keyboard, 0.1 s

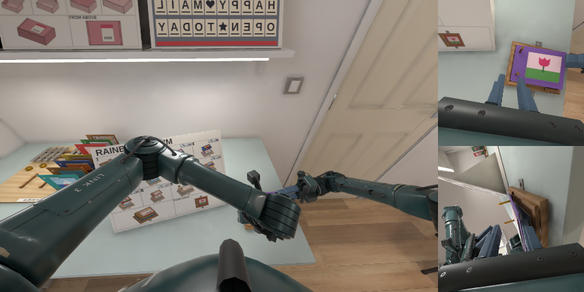R 238 504 315, -96 22 -15, 22 97 2, 39. L 101 442 226, -3 87 48, 100 2 2, 24. Base. Head 4 39. Camera 557, 0 63 78, 100 0 0

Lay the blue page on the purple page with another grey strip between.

R> d9 w2 L> a13 r13 w3 k1 e3 j1 x8
